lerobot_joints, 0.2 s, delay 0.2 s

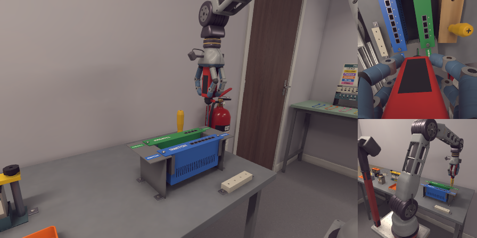R joints 12 18 93 -1 70 -4, 813 -117 284, -1 -1 -100, 99 -15 0, 35, tips 19 -26 146, 18 25 146, -18 27 146, -18 -25 146. Torso joints 378. Base. Camera 336 412 377, 74 -61 -27, -63 -78 3
{"j1.pos": 12.4, "j2.pos": 17.7, "j3.pos": 92.9, "j4.pos": -0.5, "j5.pos": 69.6, "j6.pos": -3.8, "grip.pos": 28, "thumb_x.pos": 18.8, "thumb_y.pos": -25.9, "thumb_z.pos": 145.9, "index_x.pos": 18.4, "index_y.pos": 24.8, "index_z.pos": 145.9, "middle_x.pos": -18.4, "middle_y.pos": 26.5, "middle_z.pos": 145.9, "ring_x.pos": -18.4, "ring_y.pos": -24.9, "ring_z.pos": 146.0, "t1.pos": 378.5, "forward.pos": 0.0, "left.pos": 0.0, "turn_left.pos": 0.0}

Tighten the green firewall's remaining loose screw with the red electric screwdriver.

{"j1.pos": 11.8, "j2.pos": 21.9, "j3.pos": 87.2, "j4.pos": -0.5, "j5.pos": 71.1, "j6.pos": -2.3, "grip.pos": 15, "thumb_x.pos": 18.8, "thumb_y.pos": -1.4, "thumb_z.pos": 136.8, "index_x.pos": 20.4, "index_y.pos": -6.1, "index_z.pos": 132.7, "middle_x.pos": -16.4, "middle_y.pos": -7.4, "middle_z.pos": 131.8, "ring_x.pos": -16.4, "ring_y.pos": 7.9, "ring_z.pos": 132.1, "t1.pos": 378.6, "forward.pos": 0.0, "left.pos": -0.1, "turn_left.pos": 0.0}
